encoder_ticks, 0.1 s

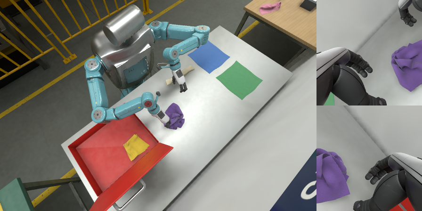R joints 90 29 -69 102 52 -89 56, 583 -96 131, -4 -3 -100, 99 16 -4, 50, tips 15 15 124, 21 79 125, 4 80 125. L joints 110 38 -78 126 67 -97 83, 482 110 203, 0 -1 -100, -100 3 0, 60, tips 15 -9 124, 21 -84 125, 4 -84 126. Torso joints 208. Base. Camera 800 -259 1039, -33 21 -92, 62 78 -4
3073,2378,1263,3207,2638,1036,2680,50,15,15,124,21,79,125,4,80,125,3299,2478,1162,3483,2813,948,2994,60,15,-9,124,21,-84,125,4,-84,126,208,0,0,2048

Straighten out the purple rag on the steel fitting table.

3080,2328,1262,3085,2696,1038,2603,50,15,14,124,21,79,125,4,80,125,3298,2478,1162,3483,2813,949,2994,60,15,-9,124,21,-84,125,4,-85,125,208,0,0,2048
